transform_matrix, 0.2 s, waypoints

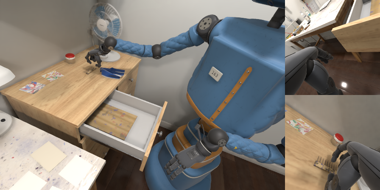R 573 -595 868, 6 -8 -99, 58 -81 10, 17, tips 17 23 108, 26 69 109, 6 44 75, -13 40 67. L 337 132 739, 0 0 -100, -100 0 0, 96, tips 17 13 122, 29 -106 123, 6 -107 125, -18 -107 121. Camera 702 289 1366, -41 -66 -63, -90 41 16
right matrix: 0.815 0.577 0.063 0.573 0.580 -0.811 -0.079 -0.595 0.005 0.101 -0.995 0.868; gripper: 0.017; thumb: 0.017 0.023 0.108; index: 0.026 0.069 0.109; middle: 0.006 0.044 0.075; ring: -0.013 0.040 0.067
left matrix: 0.000 -1.000 -0.002 0.337 -1.000 0.000 0.002 0.132 -0.002 0.002 -1.000 0.739; gripper: 0.096; thumb: 0.017 0.013 0.122; index: 0.029 -0.106 0.123; middle: 0.006 -0.107 0.125; ring: -0.018 -0.107 0.121

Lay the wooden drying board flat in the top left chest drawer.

right matrix: 0.815 0.577 0.059 0.582 0.580 -0.810 -0.086 -0.620 -0.002 0.105 -0.994 0.835; index: 0.026 0.070 0.109; middle: 0.006 0.044 0.076
left matrix: 0.000 -1.000 -0.001 0.337 -1.000 0.000 0.001 0.132 -0.001 0.001 -1.000 0.739
